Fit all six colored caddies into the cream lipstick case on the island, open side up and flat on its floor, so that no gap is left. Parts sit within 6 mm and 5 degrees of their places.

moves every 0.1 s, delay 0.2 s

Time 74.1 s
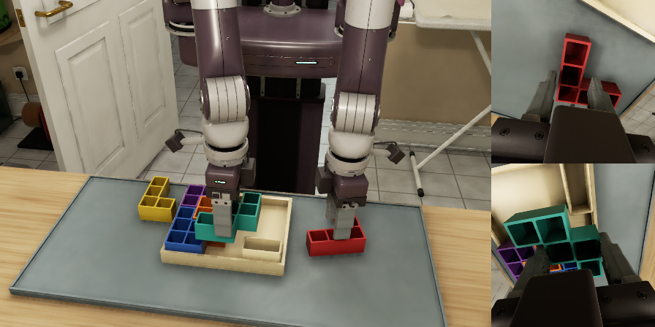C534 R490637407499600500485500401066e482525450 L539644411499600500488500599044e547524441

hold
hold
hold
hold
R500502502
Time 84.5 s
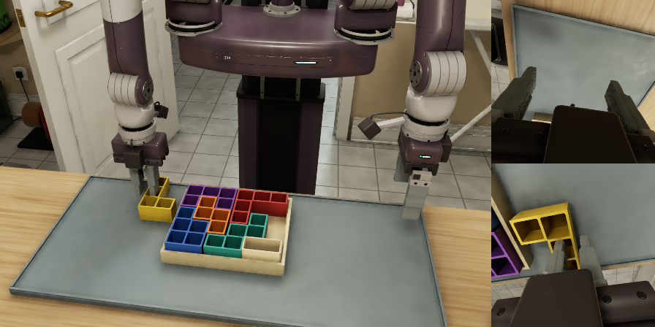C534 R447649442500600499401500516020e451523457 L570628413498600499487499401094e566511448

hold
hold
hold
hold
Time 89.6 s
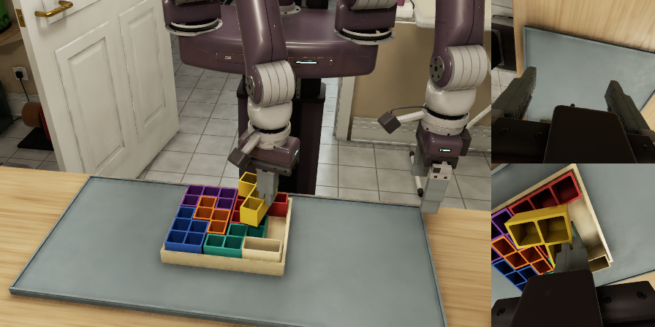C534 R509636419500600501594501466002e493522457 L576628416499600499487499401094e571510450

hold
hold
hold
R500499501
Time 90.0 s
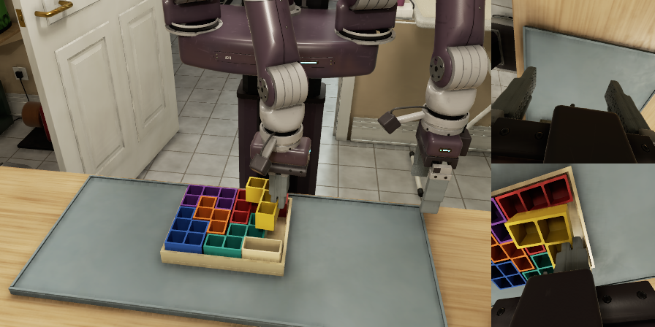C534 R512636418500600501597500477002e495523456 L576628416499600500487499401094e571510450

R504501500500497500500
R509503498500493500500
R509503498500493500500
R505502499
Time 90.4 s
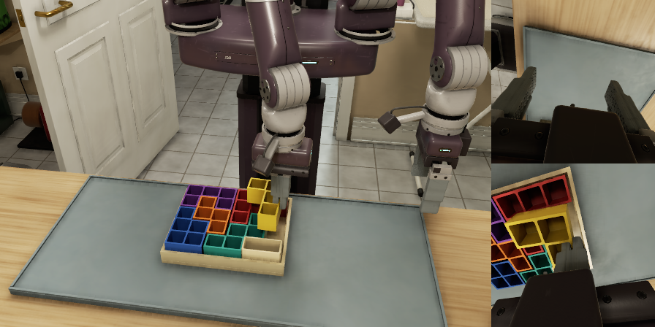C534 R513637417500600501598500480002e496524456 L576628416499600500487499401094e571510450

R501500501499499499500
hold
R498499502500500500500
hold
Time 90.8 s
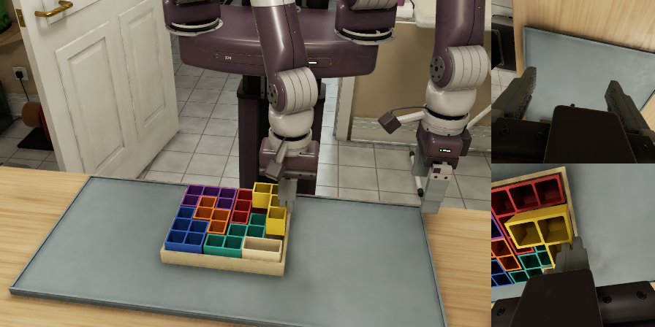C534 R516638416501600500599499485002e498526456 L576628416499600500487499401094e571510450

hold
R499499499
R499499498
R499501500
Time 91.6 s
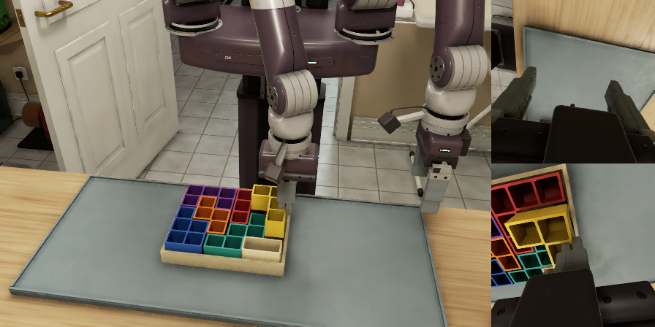C534 R515639416500600500599500485002e498527455 L576628416499600500487499401094e571510450

hold
hold
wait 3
R498499502
hold
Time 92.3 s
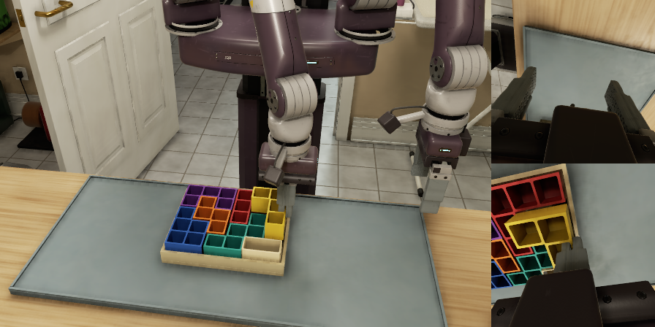C534 R515640416500600500599500485002e498528455 L576628416499600500487499401094e571510450

R499499501
hold
hold
R499506501
R498512501
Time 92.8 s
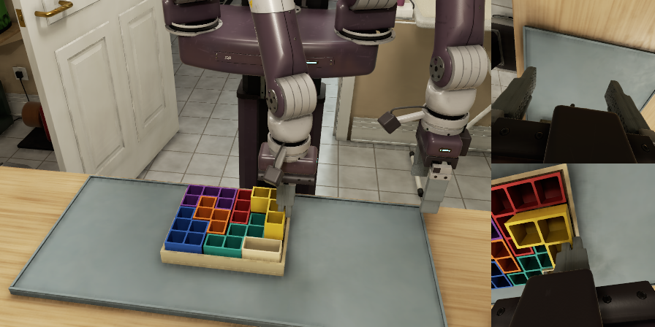C534 R515640416500600500599500485002e498528455 L576628416499600500487499401094e571510450

R498515501
R499513501
R499511501
R499508501
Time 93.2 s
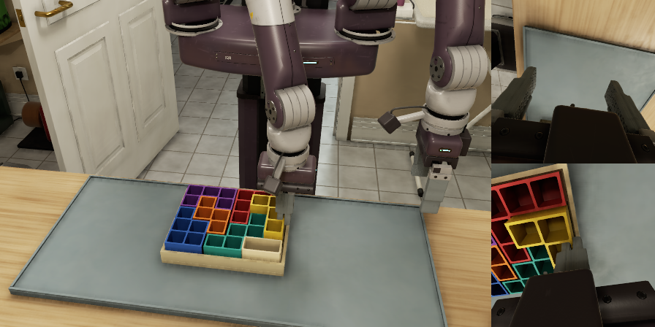C534 R515645416500600501599500485002e498531454 L576628416499600500487499401094e571510450

R499505501
R499502501
R499500501
hold
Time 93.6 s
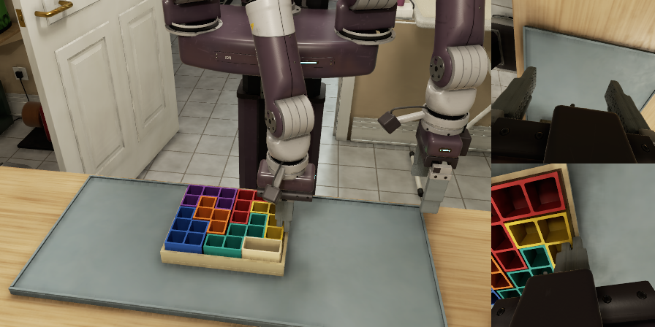C534 R515649416500600500599500485002e499534452 L576628416499600499487499401094e571510450

hold
R499500501500500500514
R499500501500500500510
hold
hold
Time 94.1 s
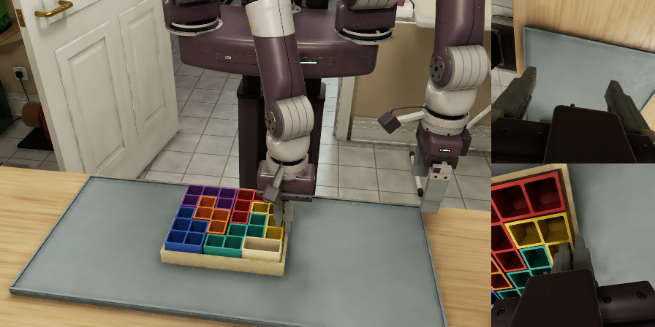C534 R515649416500600500599500485016e499535452 L576628416499600500487499401094e571510450

R500491501
R499477501
R489467504500507500500
R472463508500518500500
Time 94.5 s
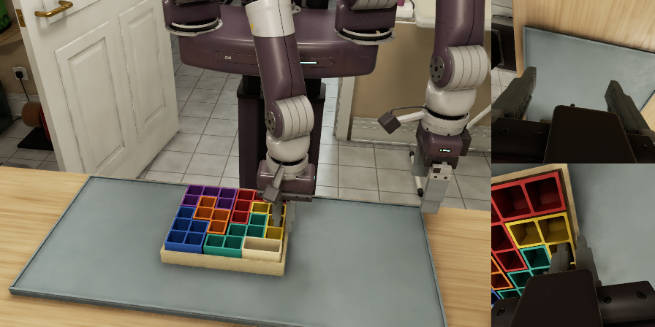C534 R515648416500600500599500485012e499534453 L576628416499600500487499401094e571510450

R459465511500529500540
R452471513500538500540
R450475514501542500540
R450476514501542501540
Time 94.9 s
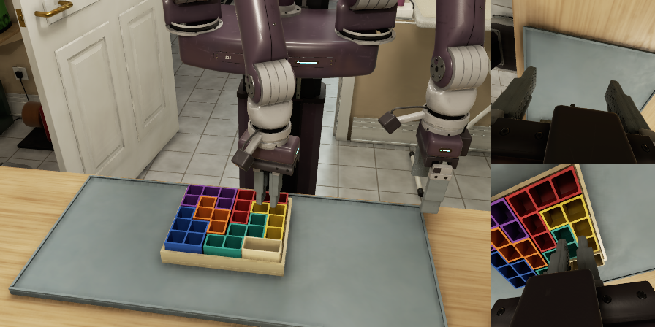C534 R505633418500600499592499461029e491520457 L576628416499600500487499401094e571510450

R454478513501535501525
R462482511501525501500
R474488508501515501500
R488494504
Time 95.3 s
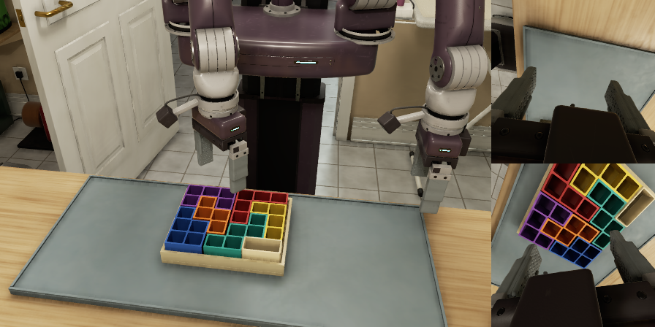C534 R484623423501600499555499416094e478509463 L576628416499600500487499401094e571510450

hold
L500499501
hold
hold
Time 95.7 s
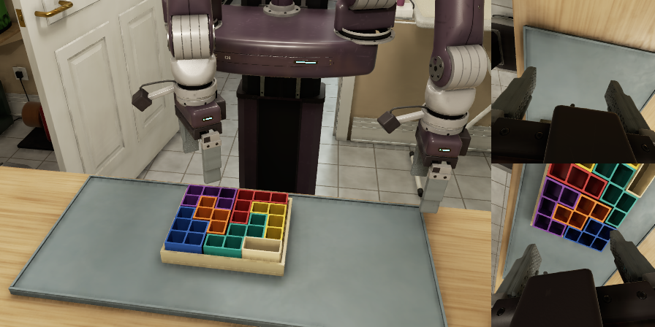C534 R477620425500600500543500410094e474506465 L576628416499600500487499401094e571510450

hold
hold
hold
hold
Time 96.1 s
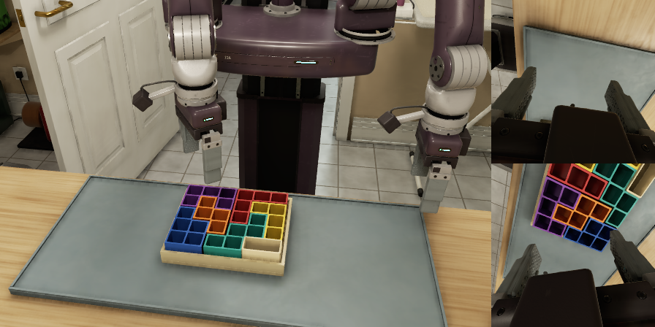C534 R477620425500600500543500410094e474506465 L576628416499600499487499401094e571510450

hold
hold
hold
hold
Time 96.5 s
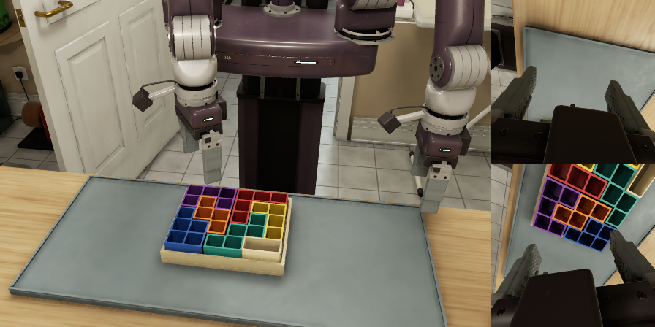C534 R477620425500600500543500410094e474506465 L576628416499600500487499401094e571510450

done
